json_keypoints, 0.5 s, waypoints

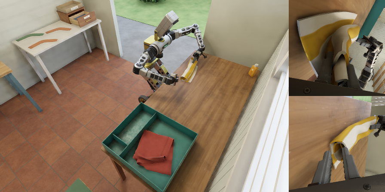R 412 -243 71, -1 86 -52, -18 51 84, 20. L 419 90 60, 1 -92 -39, 17 -39 91, 16. Base. Camera 944 -1368 1180, -44 51 -74, 79 61 -5
{"right": {"points": [412.8, -346.0, 133.3, 415.4, -253.3, 54.5, 408.2, -233.0, 88.4]}, "left": {"points": [417.6, 200.3, 107.2, 422.1, 83.2, 76.1, 416.1, 96.9, 43.9]}, "base": [0.0, 0.0, 0.000]}

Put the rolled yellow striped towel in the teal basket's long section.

{"right": {"points": [420.9, -316.3, 161.1, 427.3, -240.1, 63.6, 404.9, -204.9, 109.1]}, "left": {"points": [419.2, 200.1, 108.8, 426.5, 84.1, 75.0, 415.0, 95.8, 47.5]}, "base": [0.1, 0.0, 0.000]}
